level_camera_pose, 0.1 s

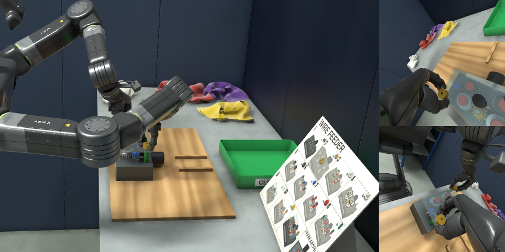R -78 639 1407, 0 100 1, -64 -1 77, 23, tips 15 27 125, 24 65 126, 6 65 127, -10 41 66, -21 40 59. L -173 640 1553, 0 100 0, -33 0 -94, 23, tips 15 -27 125, 24 -65 125, 7 -65 126, -10 -41 66, -21 -39 60. Base. Camera 762, 3 38 93, 100 -8 0
R481660602500600501436499577023t500500500i500500500m500500500r500500500l500500500 L457660638500600500467500406023t500500500i500500500m500500500r500500500l500500500 B500500500

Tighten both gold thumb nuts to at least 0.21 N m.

R481660602500600500448500585006t501513497i499493498m500496497r500500498l500500498 L457660638500600500452500412022i500504500m500500499
